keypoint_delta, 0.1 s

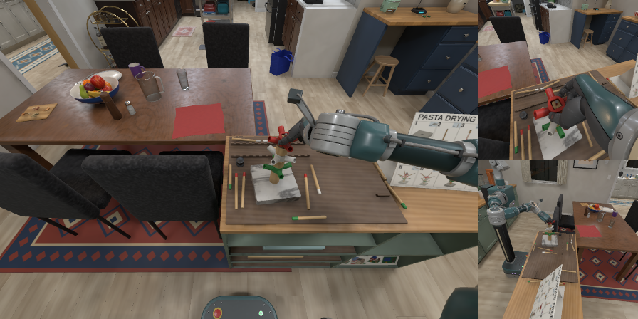R 142 385 411, -45 83 34, 61 0 79, 20, tips 15 22 124, 15 69 125, 6 45 63, -10 43 56, -22 42 51. Base. Head 0 50. Camera 666, 0 77 64, 100 0 0

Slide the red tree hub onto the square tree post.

R500507499510500512491500488t504540484i507461483m500500500r500500500l501499501 B500500500 E499500
